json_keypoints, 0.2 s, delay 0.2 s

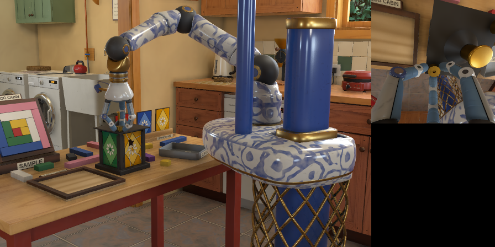R 213 442 161, 9 -4 -99, 0 -100 4, 25, tips 0 -20 145, 19 12 147, -16 10 145. Base. Camera -1143 913 441, 87 -46 -19, -46 -89 0
{"arm": {"points": [201.4, 446.4, 280.3, 212.5, 464.3, 160.0, 212.6, 419.4, 161.8], "thumb": [0.0, -20.1, 145.2], "index": [18.9, 11.8, 147.3], "middle": [-16.3, 9.6, 145.2]}, "base": [0.0, 0.0, 0.000]}

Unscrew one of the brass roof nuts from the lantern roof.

{"arm": {"points": [201.8, 446.4, 282.1, 232.5, 456.9, 163.9, 194.3, 426.0, 161.5], "thumb": [0.0, -21.6, 145.2], "index": [21.4, 12.7, 146.5], "middle": [-18.9, 11.3, 145.3]}, "base": [0.1, 0.0, 0.000]}
